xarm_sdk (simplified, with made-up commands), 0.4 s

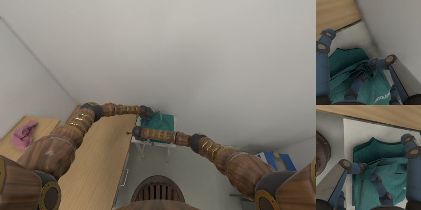R 563 133 857, 34 -4 -94, 65 -71 26, 1, tips 0 -14 175, 115 0 177, 1 7 173, -127 0 172. L 786 111 857, 44 -4 -90, 88 23 42, 0, tips 0 11 173, 115 0 177, -5 -9 171, -123 0 175. Base. Head 0 52. Camera 114 2 1891, 61 0 -79, 0 -100 0
right.set_servo_cartesian([562.8, 132.6, 857.0, 164.3, -12.6, 46.1])
right.set_gripper_position(6)
right.move_thumb(0.0, -13.6, 174.6)
right.move_index(115.4, 0.0, 177.4)
right.move_middle(1.2, 7.4, 173.2)
right.move_ring(-127.2, 0.0, 172.2)
left.set_servo_cartesian([785.8, 110.9, 857.0, 154.9, 7.9, 100.7])
left.set_gripper_position(2)
left.move_thumb(0.0, 10.7, 173.2)
left.move_index(115.4, -0.2, 177.0)
left.move_middle(-5.4, -9.3, 171.5)
left.move_ring(-122.8, 0.0, 174.9)
base.move(0.0, 0.0, 0.0)
head.move(0.0, 52.1)

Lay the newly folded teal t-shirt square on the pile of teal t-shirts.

right.set_servo_cartesian([562.5, 136.8, 851.8, 164.4, -12.6, 46.1])
right.set_gripper_position(0)
right.move_thumb(0.0, 4.3, 162.0)
right.move_index(115.7, 0.0, 177.3)
right.move_middle(-0.1, -17.9, 153.3)
left.set_servo_cartesian([786.4, 113.9, 853.2, 154.8, 7.9, 100.7])
left.set_gripper_position(0)
left.move_thumb(0.0, -5.1, 162.1)
left.move_index(116.1, -0.1, 176.4)
left.move_middle(-0.2, 12.6, 154.2)
left.move_ring(-129.5, 0.0, 170.6)
base.move(0.0, -0.1, 0.0)
